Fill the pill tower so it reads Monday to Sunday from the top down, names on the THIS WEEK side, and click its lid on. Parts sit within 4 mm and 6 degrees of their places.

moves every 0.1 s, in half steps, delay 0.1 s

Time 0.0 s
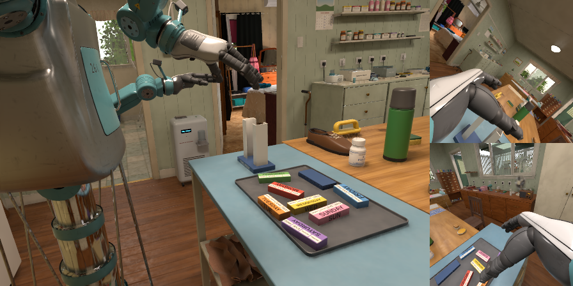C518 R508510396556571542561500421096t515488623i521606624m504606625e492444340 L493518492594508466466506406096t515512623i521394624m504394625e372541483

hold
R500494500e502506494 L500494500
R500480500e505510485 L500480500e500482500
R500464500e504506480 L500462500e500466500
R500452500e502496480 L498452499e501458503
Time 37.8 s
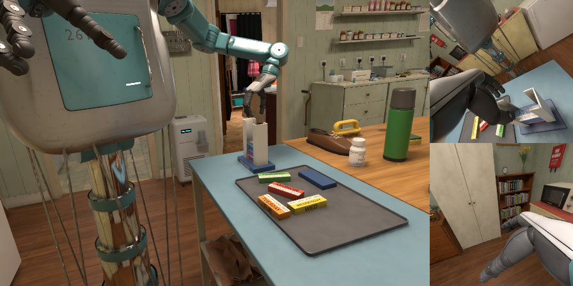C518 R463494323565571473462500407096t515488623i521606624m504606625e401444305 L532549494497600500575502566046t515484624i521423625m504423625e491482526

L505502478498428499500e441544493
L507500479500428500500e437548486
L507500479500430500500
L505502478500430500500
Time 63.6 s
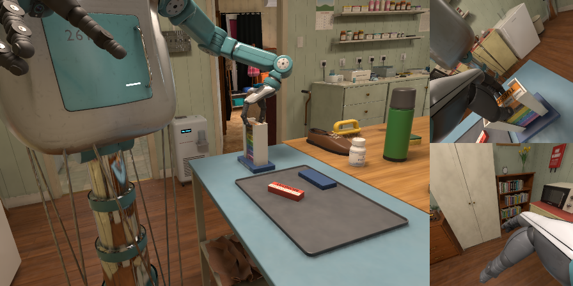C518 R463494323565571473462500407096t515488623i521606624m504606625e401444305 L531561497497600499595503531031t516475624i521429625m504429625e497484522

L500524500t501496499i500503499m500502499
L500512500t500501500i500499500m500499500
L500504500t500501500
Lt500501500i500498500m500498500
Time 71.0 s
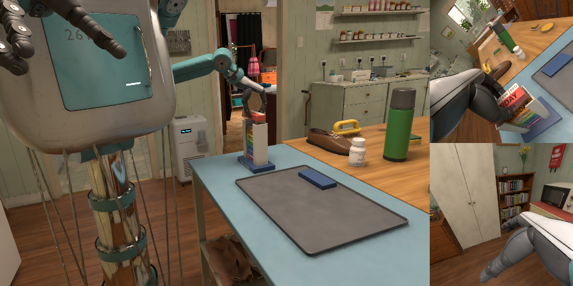C518 R463494323565571473462500407096t515488623i521606624m504606625e401444305 L531550496502600500405502468031t515476624i521430625m504429625e435510498

L500518500502502501500e498490514
L500526500e498490514
L501528498e498494506
L500530500e496500499
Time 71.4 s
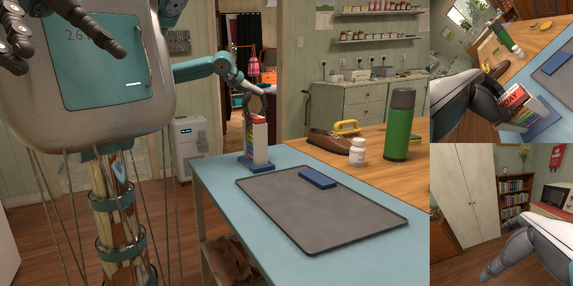C518 R463494323565571473462500407096t515488623i521606624m504606625e401444305 L531553496502600501405502469031t515476624i521430625m504429625e435509500

L500530500t501489498i500507499m500504499e497500501
L500524500t500496499i500502499m500501499e499498504
L500512500t500501500i500499500m500499500
L500506500t500501500i500499500m500499500
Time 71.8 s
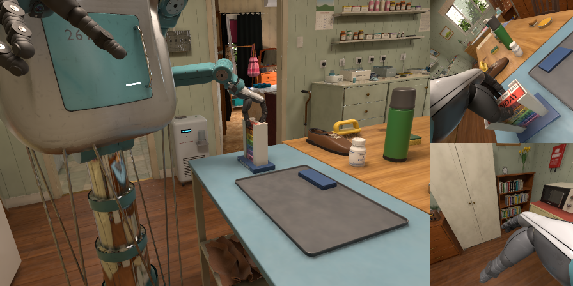C518 R463494323565571473462500407096t515488623i521606624m504606625e401444305 L531559496502600501405502469032t515476624i521429625m504429625e435509501

Lt500502500i500498500m500498500
Lt500502500i500498500m500497500
Lt500506500i500495500m500495500
Lt500506500i500495500m500495500
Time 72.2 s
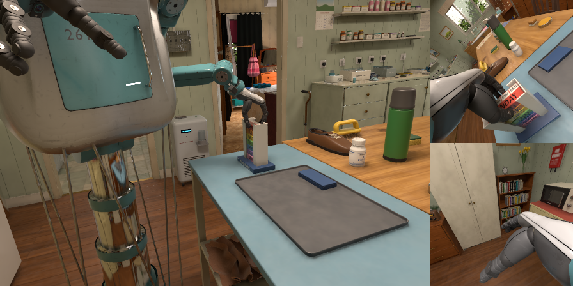C518 R463494323565571473462500407096t515488623i521606624m504606625e401444305 L531560496502600501405502469037t515478624i521427625m504426625e435509500

hold
Lt500501500i500501500m500501500
L500492500t500505500i500496500m500496500
L500480500t500509500i500491500m500491500
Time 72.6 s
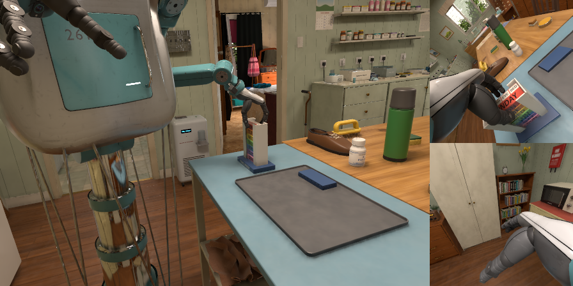C518 R463494323565571473462500407096t515488623i521606624m504606625e401444305 L531560496502600501405502469046t515484624i521423625m504422625e435509500

L506466494
L516456484
L534462467e544516512
L553478448e576516525
